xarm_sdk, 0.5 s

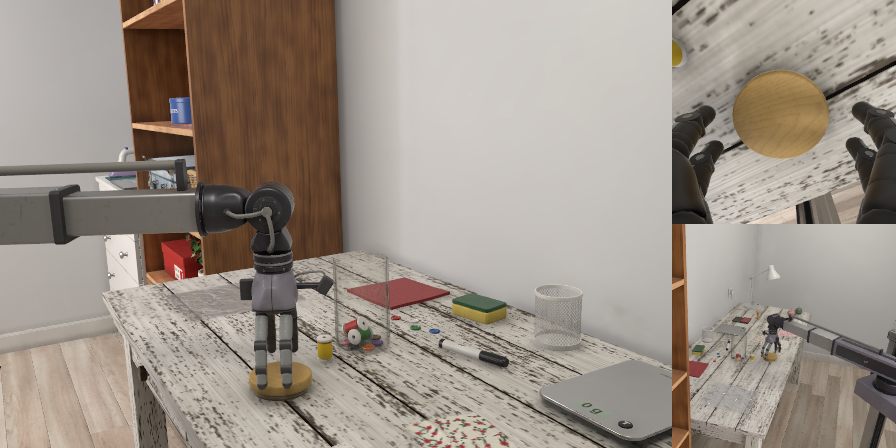R 278 -779 47, 0 0 -100, -96 -28 0, 120, tips 18 -68 147, 18 68 146, -18 68 147, -18 -68 146. Camera -626 -1162 458, 94 29 -20, 29 -96 -4
arm.set_servo_cartesian([278.2, -779.0, 47.3, 179.8, 0.0, -73.6])
arm.set_gripper_position(808)
arm.move_thumb(18.4, -68.1, 146.7)
arm.move_index(18.4, 67.7, 146.4)
arm.move_middle(-18.4, 67.9, 146.8)
arm.move_ring(-18.4, -67.9, 146.5)

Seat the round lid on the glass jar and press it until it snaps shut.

arm.set_servo_cartesian([278.2, -779.0, 22.0, 179.8, 0.0, -73.6])
arm.set_gripper_position(809)
arm.move_thumb(18.4, -68.5, 147.1)
arm.move_index(18.4, 67.6, 146.7)
arm.move_middle(-18.4, 67.4, 146.4)
arm.move_ring(-18.4, -67.6, 146.5)
